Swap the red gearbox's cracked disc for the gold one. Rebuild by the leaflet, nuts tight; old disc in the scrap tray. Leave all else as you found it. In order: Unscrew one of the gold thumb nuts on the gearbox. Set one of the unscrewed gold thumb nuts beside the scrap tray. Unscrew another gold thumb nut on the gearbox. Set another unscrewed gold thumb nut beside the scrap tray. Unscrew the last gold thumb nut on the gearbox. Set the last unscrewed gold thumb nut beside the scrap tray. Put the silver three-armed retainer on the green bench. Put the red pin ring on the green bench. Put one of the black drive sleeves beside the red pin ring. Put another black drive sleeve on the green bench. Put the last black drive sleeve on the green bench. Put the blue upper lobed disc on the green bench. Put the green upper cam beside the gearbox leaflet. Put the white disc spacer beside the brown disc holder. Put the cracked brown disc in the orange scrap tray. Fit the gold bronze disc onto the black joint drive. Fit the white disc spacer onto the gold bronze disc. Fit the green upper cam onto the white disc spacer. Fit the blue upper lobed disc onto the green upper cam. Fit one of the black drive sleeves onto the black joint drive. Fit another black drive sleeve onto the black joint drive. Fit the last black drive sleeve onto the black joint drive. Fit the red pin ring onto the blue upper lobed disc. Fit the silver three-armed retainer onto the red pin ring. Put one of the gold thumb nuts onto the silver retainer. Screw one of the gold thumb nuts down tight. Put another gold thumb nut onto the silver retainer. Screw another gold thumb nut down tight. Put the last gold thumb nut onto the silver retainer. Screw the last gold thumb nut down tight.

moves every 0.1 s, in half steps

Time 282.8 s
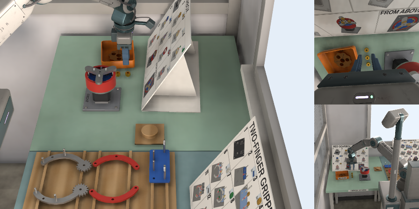C540 R474764621499600500499500400028e422659567

R500516500
R500506500499500498500
hold
hold
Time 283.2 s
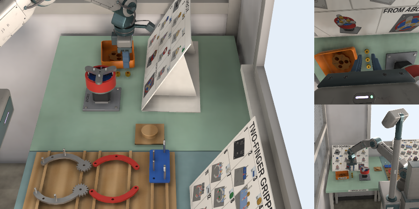C540 R474766622500600500500500400028e422661567

R499498498
hold
R500500500
R502512499
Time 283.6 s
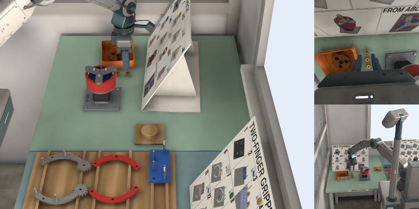C540 R474766622500600500500500400028e422661567

R501522497
R501526497
R499528498
R500528500
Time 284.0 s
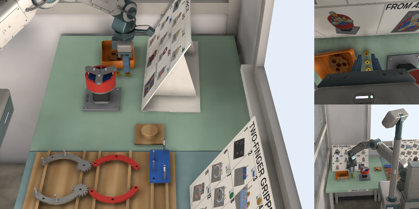C540 R475771621500600500500500400028e423664568

R500526500
R500524500
R500520500
R500512500
